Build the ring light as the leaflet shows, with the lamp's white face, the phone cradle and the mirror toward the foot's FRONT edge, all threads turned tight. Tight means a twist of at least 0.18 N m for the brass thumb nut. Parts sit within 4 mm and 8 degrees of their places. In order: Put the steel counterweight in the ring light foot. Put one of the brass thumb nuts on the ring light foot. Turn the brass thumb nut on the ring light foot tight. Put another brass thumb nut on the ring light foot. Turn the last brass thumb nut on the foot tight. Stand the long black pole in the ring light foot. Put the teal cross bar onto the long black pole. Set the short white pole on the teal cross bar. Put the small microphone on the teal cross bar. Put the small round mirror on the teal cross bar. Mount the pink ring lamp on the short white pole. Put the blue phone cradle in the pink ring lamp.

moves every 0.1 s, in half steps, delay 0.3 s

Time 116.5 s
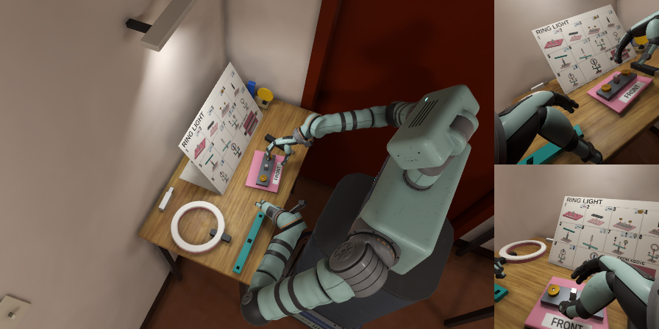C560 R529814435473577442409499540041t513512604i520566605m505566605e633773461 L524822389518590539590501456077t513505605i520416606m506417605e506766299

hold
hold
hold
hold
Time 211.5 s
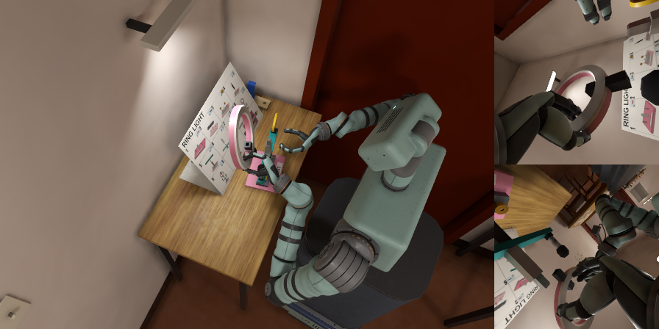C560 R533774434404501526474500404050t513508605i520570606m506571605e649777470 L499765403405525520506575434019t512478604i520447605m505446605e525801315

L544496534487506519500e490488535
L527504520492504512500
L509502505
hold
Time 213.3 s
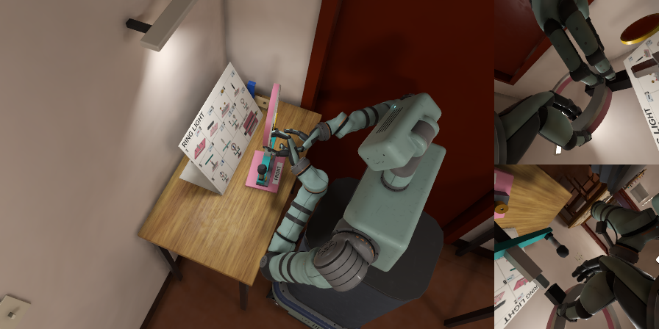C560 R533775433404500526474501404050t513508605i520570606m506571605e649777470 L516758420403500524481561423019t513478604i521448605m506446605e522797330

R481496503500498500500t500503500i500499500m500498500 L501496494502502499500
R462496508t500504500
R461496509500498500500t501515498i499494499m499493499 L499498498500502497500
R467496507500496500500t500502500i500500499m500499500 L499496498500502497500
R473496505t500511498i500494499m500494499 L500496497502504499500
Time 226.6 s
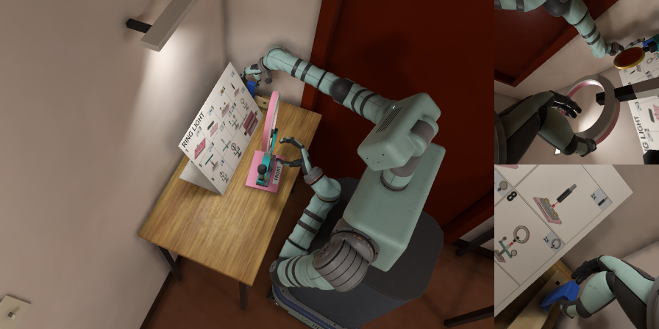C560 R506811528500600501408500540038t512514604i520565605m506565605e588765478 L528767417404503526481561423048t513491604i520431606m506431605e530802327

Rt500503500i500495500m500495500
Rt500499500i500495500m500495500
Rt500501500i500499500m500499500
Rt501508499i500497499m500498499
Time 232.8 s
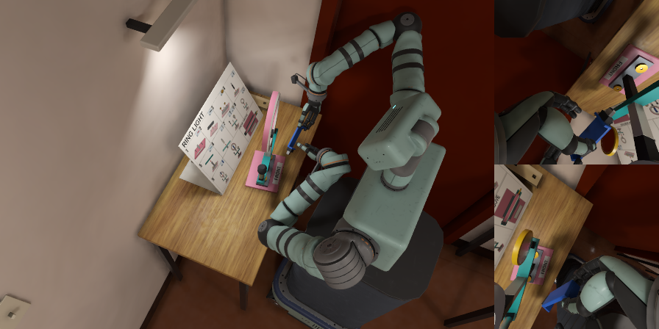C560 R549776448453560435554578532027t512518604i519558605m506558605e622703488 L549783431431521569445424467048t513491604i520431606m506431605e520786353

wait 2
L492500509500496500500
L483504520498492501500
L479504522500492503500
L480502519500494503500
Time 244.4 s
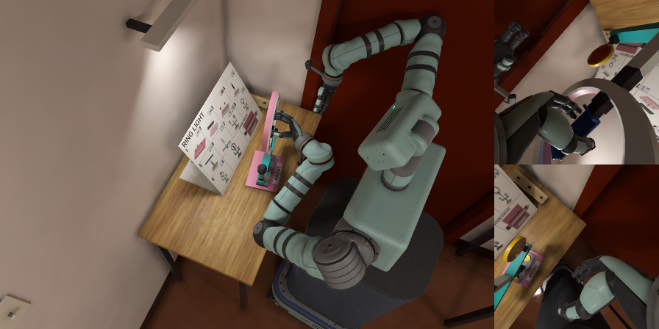C560 R561763455463565434544575549048t512509604i520569606m506570605e639702484 L520758438403502523477501403044t512489605i520432606m505433605e516784352

L561486452e510498512
L552488434e506504501
L537490435e512514490
L518492462e511512494
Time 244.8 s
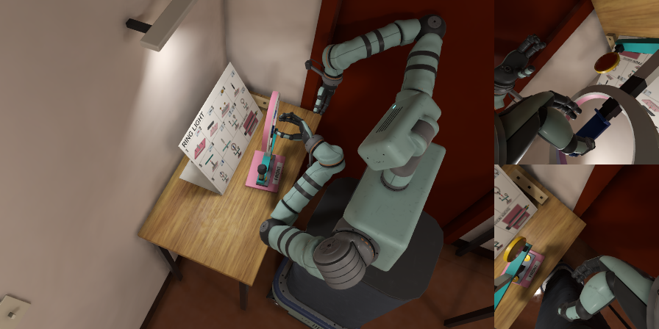C560 R561763455463565434544575549048t512509604i520569606m506570605e639702484 L529757434403502523477502403044t512489605i520432606m505433605e522787354

hold
hold
hold
hold
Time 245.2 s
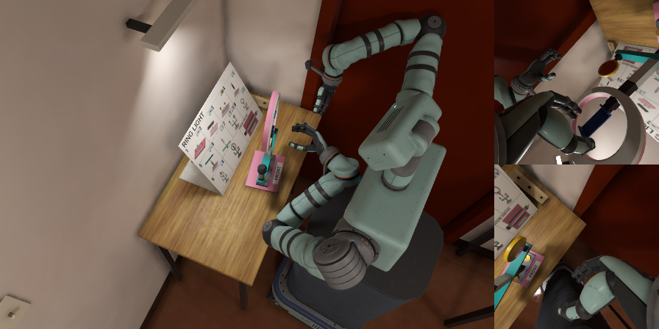C560 R561763455463565434544575549048t512509604i520569606m506570605e639702484 L538755422403502524476502403044t512489605i520432606m505433605e524788353

hold
hold
hold
hold
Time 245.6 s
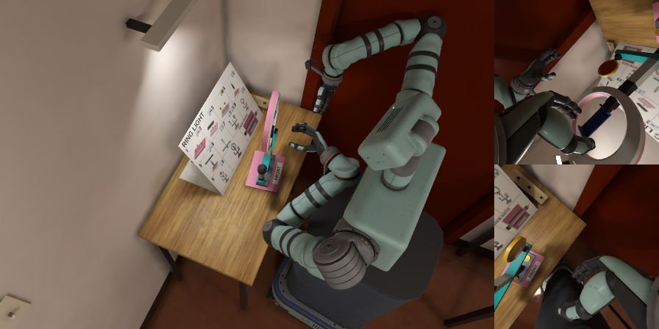C560 R561763455463565434544575549048t512509604i520569606m506570605e639702484 L537755423403502523477501403044t512489605i520432606m505433605e524788354

hold
hold
hold
hold
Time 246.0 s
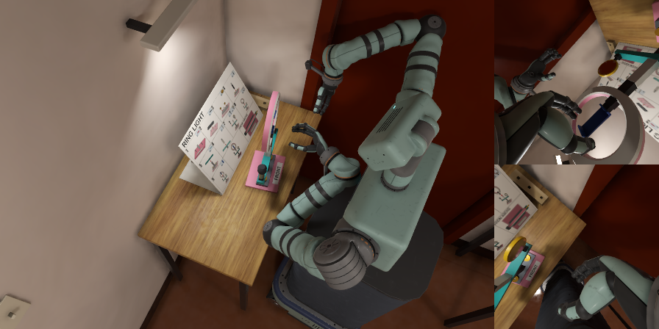C560 R561763455463565434544575549048t512509604i520569606m506570605e639702484 L537755423403502523477502403044t512489605i520432606m505433605e524788354

hold
hold
hold
hold
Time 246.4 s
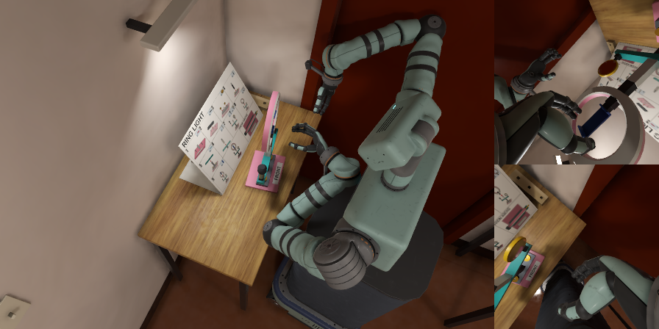C560 R561763455463565434544575549048t512509604i520569606m506570605e639702484 L537755423403502523477502403044t512489605i520432606m505433605e524788354

done
